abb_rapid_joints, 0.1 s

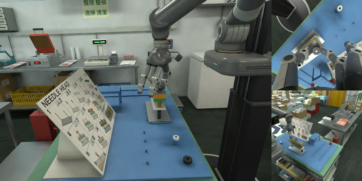R joints -85 50 -78 129 -99 -69 122, 439 148 194, 0 0 -100, 70 72 0, 25, tips 0 -26 176, 30 97 176, 0 22 178, -30 100 175. Torso joints 883. Base. Camera 541 902 458, 1 -94 -35, -100 0 -3
MoveAbsJ [-84.9,50.4,-78.2,128.6,-99.1,-68.8,121.7], vmax, fine, tool0;
g_MoveTo 24.7;
Set_thumb [0.0,-26.2,175.6];
Set_index [30.3,97.2,175.7];
Set_middle [0.0,21.8,177.8];
Set_ring [-30.3,99.5,174.8];
Set_torso [883.3];
Set_base [0.0,0.0,0.0];

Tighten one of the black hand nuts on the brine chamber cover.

MoveAbsJ [-85.1,52.5,-79.1,128.4,-96.8,-70.8,145.8], vmax, fine, tool0;
g_MoveTo 10.0;
Set_thumb [0.0,-17.0,172.9];
Set_index [30.3,96.7,176.0];
Set_middle [0.0,9.0,173.2];
Set_ring [-30.3,99.3,175.0];
Set_torso [884.7];
Set_base [0.1,0.1,0.0];
